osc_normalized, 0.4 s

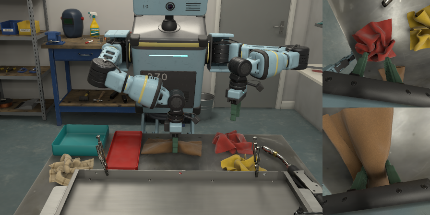R 405 35 16, 0 0 -100, 100 0 0, 40. L 348 282 139, 0 0 -100, 89 -46 0, 40. Base. Camera 1607 13 659, -93 -3 -36, -3 100 1

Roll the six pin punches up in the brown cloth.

[0.000, 0.002, 0.072, 0.000, 0.000, 0.000, 0.40, 0.000, 0.000, 0.000, 0.000, 0.000, 0.000, 0.28, 0.000, 0.000, 0.000]
